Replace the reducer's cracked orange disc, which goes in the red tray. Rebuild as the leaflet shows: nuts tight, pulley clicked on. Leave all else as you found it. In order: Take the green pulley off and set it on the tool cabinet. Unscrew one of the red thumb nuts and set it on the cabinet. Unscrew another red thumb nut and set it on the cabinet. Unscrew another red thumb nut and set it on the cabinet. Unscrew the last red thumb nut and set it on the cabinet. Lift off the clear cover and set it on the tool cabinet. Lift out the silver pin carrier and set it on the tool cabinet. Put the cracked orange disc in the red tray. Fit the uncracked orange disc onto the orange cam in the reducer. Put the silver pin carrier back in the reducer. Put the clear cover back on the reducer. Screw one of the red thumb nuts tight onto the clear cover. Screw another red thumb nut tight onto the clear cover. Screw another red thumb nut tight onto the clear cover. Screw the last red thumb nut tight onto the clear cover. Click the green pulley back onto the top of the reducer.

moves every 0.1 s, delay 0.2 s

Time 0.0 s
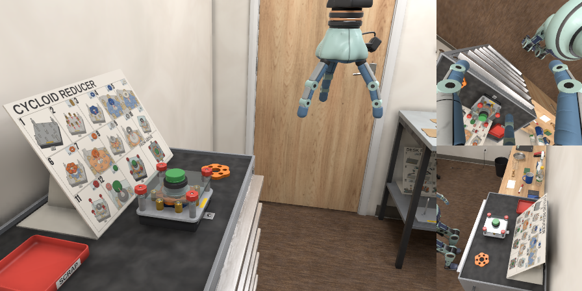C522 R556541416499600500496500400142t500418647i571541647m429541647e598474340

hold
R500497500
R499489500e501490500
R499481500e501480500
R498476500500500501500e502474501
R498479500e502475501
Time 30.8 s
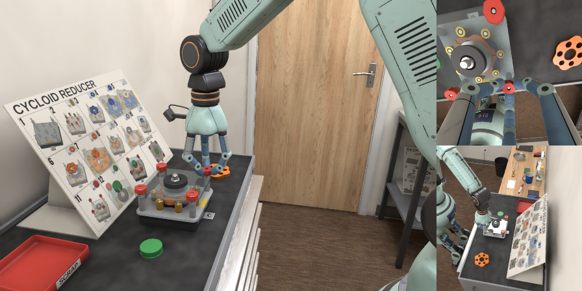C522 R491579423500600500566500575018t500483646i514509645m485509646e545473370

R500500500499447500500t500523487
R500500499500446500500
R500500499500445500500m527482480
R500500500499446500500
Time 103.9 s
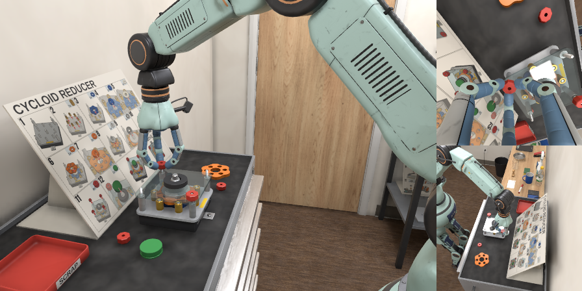C522 R464578429500600500545500410018t500483645i515510646m485507644e528486378

R500485501500529500500
R501484503500538500500
R502489508500544500500
R502496514501547500500
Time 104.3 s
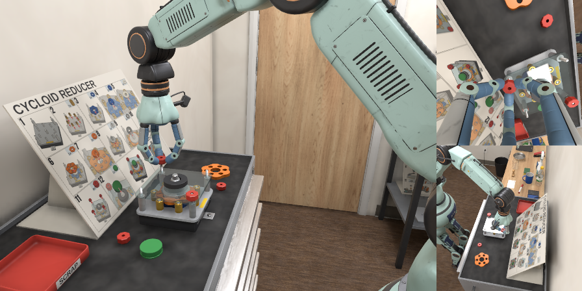C522 R464573430500600500516500401018t500483645i516509646m486508644e530485378

R503504519501548499500i472481478
R504510520500548500500
R503514519500547500500t500520489i468486478m523484483
R503517518501548500500i467495481m520478483
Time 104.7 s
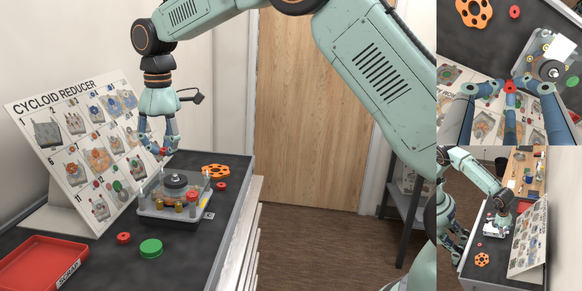C522 R466573437500600500448500415018t500485644i519499644m491514644e529488382

R503518517501548500500t500516491i469504485m517472482
R503517516501547500500t500514492i478512494m516467480
R503517516501547500500i478515494m513467483
R503518516501546501500t500513493i478517494m512465483
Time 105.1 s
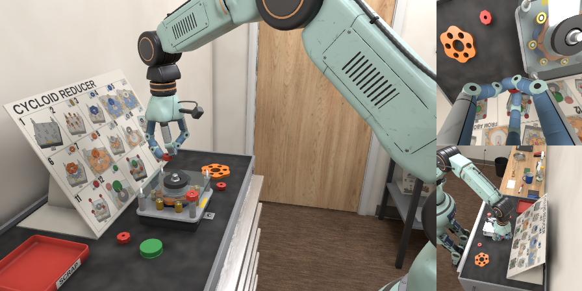C522 R467581444501600500404501471013t500489642i509490638m495518643e527493387

R503519516500546501500t500512494i481505492m512471486
R503521514500539500500t500510495i483506494m512473487
R502526510501528500500t500508496i486508496m510475488
R501525505501516500500t500506497i489510499m506477491
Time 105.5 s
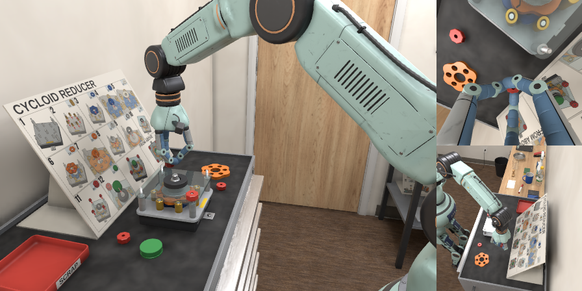C522 R468589451501600500406501535013t500488643i510490639m490515645e526499392

R500519501t500503498i492512500m506483493
R500512500t500499500i498514503m503488496
R500505500500500500500t500493504i510509506m493508505
Ri509508506
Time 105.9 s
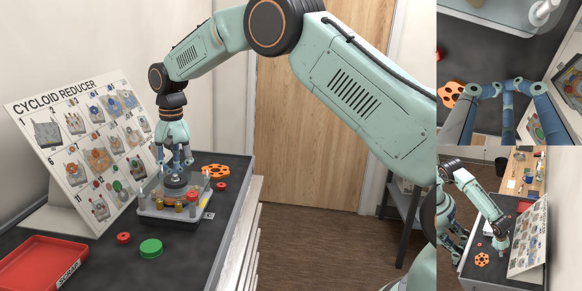C522 R468598453501600500412500548002t500488643i506501641m491499641e524502394

Rm495508504
hold
Rm500502501
hold
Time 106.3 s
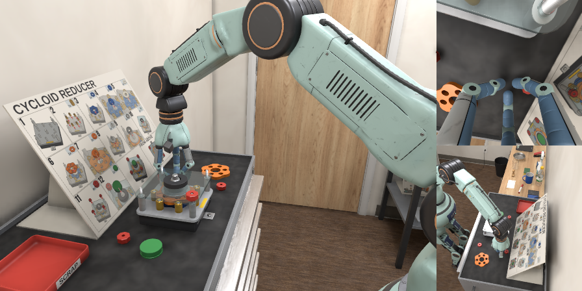C522 R469598453501600500413500548018t500483646i515508647m485508646e524502394

R500494499500501501500t500492500i507504500m493504500
R500483499m493504500
R502472493500510501500t500493500
R505465483500525500500
